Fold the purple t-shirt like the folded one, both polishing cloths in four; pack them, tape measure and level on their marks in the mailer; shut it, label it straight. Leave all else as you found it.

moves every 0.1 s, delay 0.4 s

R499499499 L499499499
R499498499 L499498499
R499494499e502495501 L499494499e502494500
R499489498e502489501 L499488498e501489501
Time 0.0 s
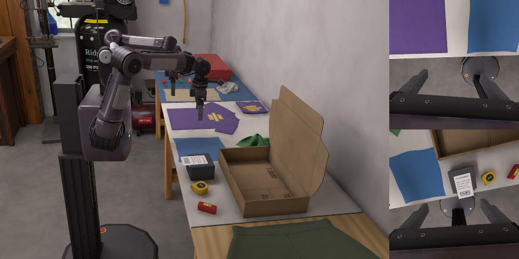C525 R514649612500600500506500400110e446578556 L479657706500600500506500400110e404591705

R499484498e502484501 L499483498e501484501
R499480498e501481501 L499479499e502481500
R499475499e500480502 L499475499e502478498
R499475499e500480502 L499475499e502477497
R498478499e501480502 L499477499e502479499
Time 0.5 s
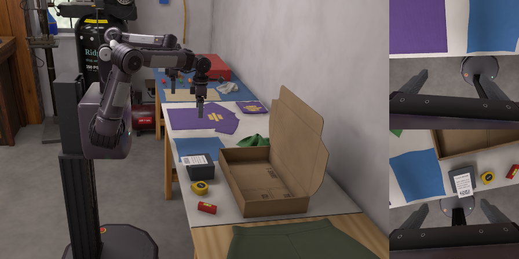C525 R514645612500600500506500400110e446573557 L479653706500600500506500400110e404586705

R499480499e501480501 L499479499e502480501
R499479499e502480501 L499480499e502480501
R499479499e502480501 L499479499e502479500
R499479499e501480501 L499478499e502479500
R499478498e501480502 L499478498e502479500
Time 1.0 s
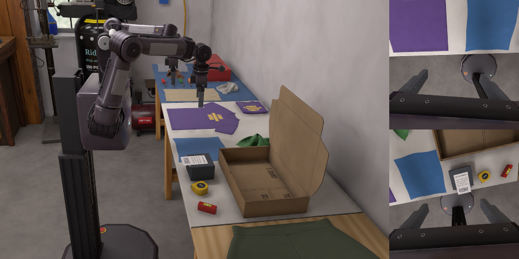C525 R514632612500600500506500400110e445562557 L479640706500600500506500400110e404574704

R499480499e502480501 L499480498e502480501
R499480499e502480501 L499479499e502480501
R499479499e502480501 L499479499e502480500
R499479499e501480501 L499479499e502479500
R498478498e501480501 L498478499e502479500
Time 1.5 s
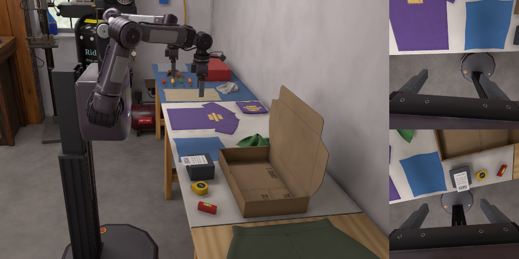C525 R514620612500600500506500400110e445550557 L479628706500600500506500400110e404563704

R498479498e502480501 L499479498e502480500
R499480499e502481502 L499479498e502480500
R499481499e502481502 L499480499e502480501
R499480499e502480501 L499480499e502480501
R499480498e502480501 L499480499e502480501
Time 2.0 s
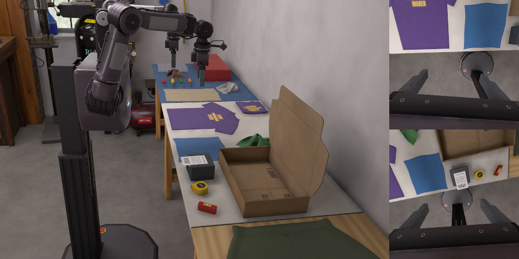C525 R514609612500600500506500400110e445539557 L479617706500600500506500400110e404551704

R499483498e503481501 L499482498e501481502
R499487498e503484501 L499487498e501485504
R498493499e503491501 L498493499e502492503
hold
hold
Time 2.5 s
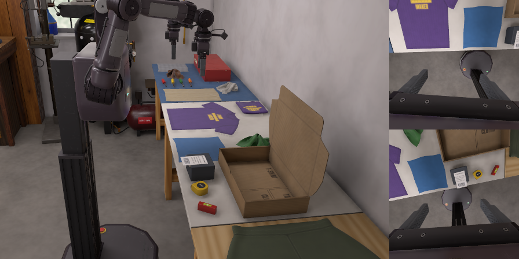C525 R514598612500600500506500400110e445527557 L479606706500600500506500400110e404540705

L499498498
hold
hold
R499499498 B500501500
L499499499 B500504501
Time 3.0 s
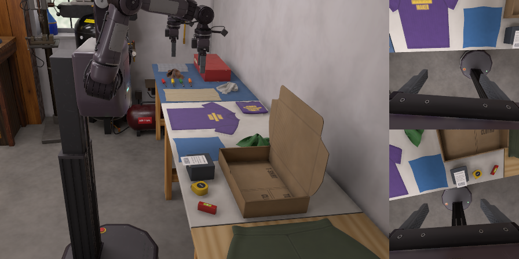C525 R514597612500600500506500400110e446525556 L479605706500600500506500400110e404538706

R499499499 B501510501
B502516502
B502521503
B503525503
B503530504
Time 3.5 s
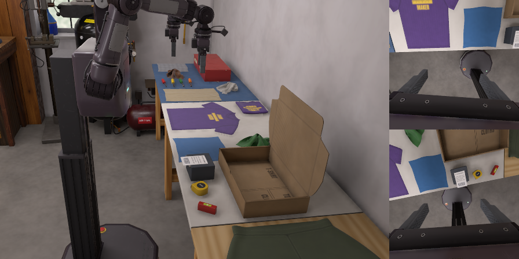C525 R514597613500600500506500400110e446525559 L479604707500600500506500400110e404538708

B503535505
B504539505
B504542505
B504546506
B505549506
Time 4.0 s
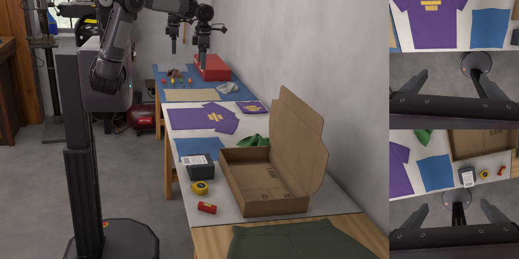C525 R514597631500600500507500400110e447525574 L478605724500600500508500400110e403538723

B505552507
B505554507
B505556507
B506557507
B506558508
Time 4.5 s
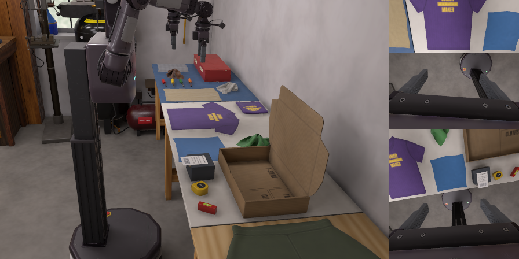C525 R515597659500600500510500400110e449525602 L476605752500600500510500400110e401538749

B505558508
B505558507
B506557507
B506556507
B505554508
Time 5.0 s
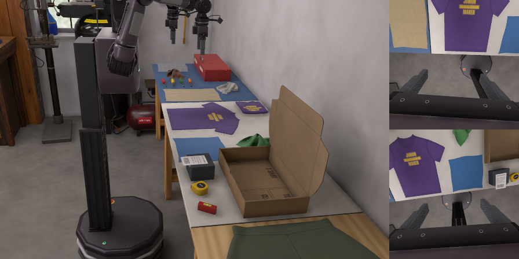C525 R514597695500600500512500401110e450525635 L473605786500600500513500401110e398538781

B505552507
B505549506
B504547506
B504543506
B504539505
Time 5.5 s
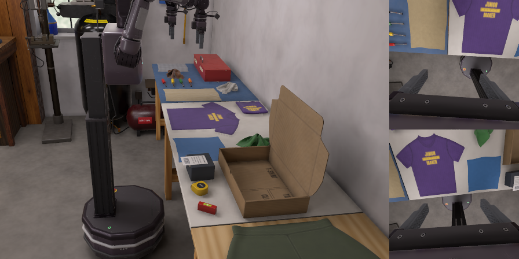C525 R512597729500600500515500401110e450525667 L469605819500600500516500401110e394538811

B503535504
B503531504
B503526504
B502521503
B501516502
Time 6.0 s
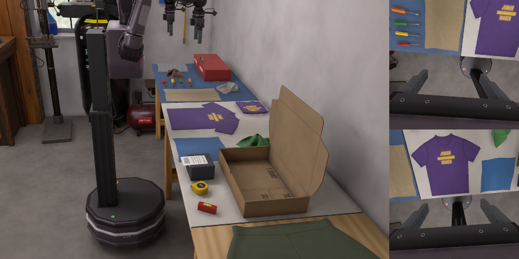C525 R510597755500600500517500401110e449525691 L465605844500600500518500402110e390538834

B501510501
B501505501
hold
hold
hold
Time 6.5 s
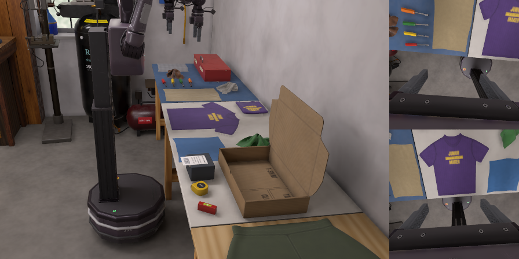C525 R509597766500600500518500402110e449525702 L463605855500600500519500402110e388538845

hold
hold
hold
hold
hold
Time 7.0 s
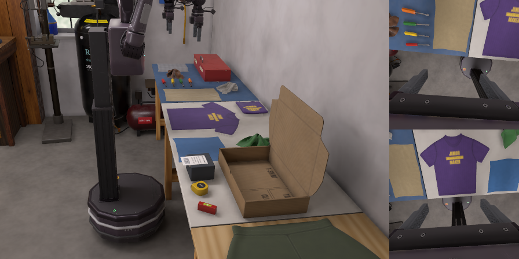C525 R509597766500600500518500402110e449525703 L463605855500600500519500402110e388538845

hold
hold
L498501500500500499500
L498504503499499499500
L498507505497499498500
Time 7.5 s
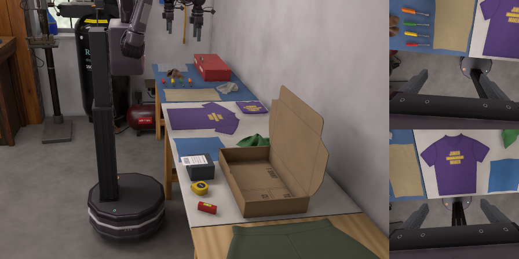C525 R509597767500600500518500402110e449525703 L463605855500600500519500402110e388538845

L498510506496499497500
L498514506496499496500
L498518505495499495500
L499521504494499495500
L502525503494500495500
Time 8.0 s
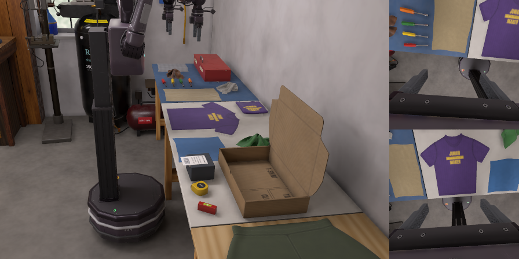C525 R509597767500600500518500402110e449525703 L463608858502600496520495402110e386542849

L505529500493500494500e494531522
L508533495492501494500e496537524
L512535490491502494500e500539524
L515537484491504494500e504540523
L516541478492506494500e508544522
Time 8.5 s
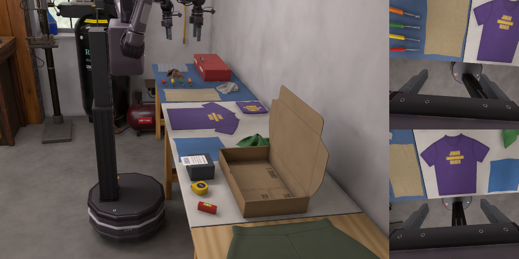C525 R509597767500600500518500402110e449525703 L464621860512598483520481404110e381555859

L515546473493509496500e514545521
L514548467495512497500e521543518
L514548461496515498500e525541517
L514545454497517498500e532540514
L512542449499519497500e535537510
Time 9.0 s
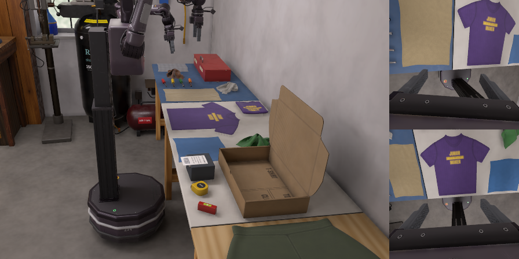C525 R509597767500600500518500402110e449525703 L472644851518592465508464407110e385579871

Re502500502 L510537446500521497500e539533507
L507533445502522497500e544527504
L505530445504524496500e548522500
L500529448505524496500e547517497
L497525454506524496500e547511494
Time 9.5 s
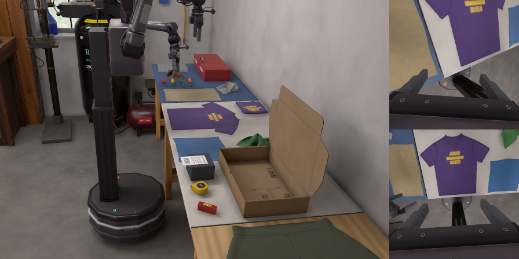C525 R509597767500600500518500402110e449525703 L478669826508590456475459412110e402599877

L494522460507524495500e544506492
L491520467508524495500e543502489
L490518474509523495500e542497487
L490516481510521495500e539493486
L491515487510520496500e535493486
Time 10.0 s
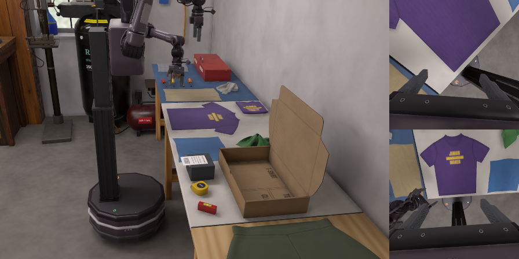C525 R509597766500600500518500402110e449525703 L478685799496593464434471430110e428607874

L492513493510518496500e531493485
L493511498509516496500e525490487
L494509500508515496500e522489487
L495507502508513496500e520489487
L497505503507510497500e516491489
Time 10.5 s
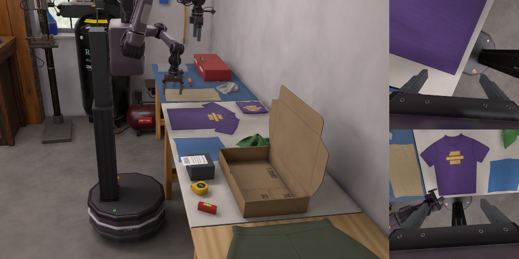C525 R509597766500600500518500402110e449525703 L473694790495599484410488459110e448604865

L498504503505508498500e511494491
L498503502504505499500e509495494
L499501501503503499500
L500499500
hold
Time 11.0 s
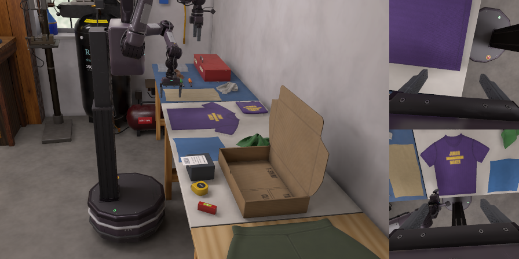C525 R509597767500600500518500402110e449525703 L471698792499600498402499480110e457599859

hold
hold
hold
L499499498
L498499498
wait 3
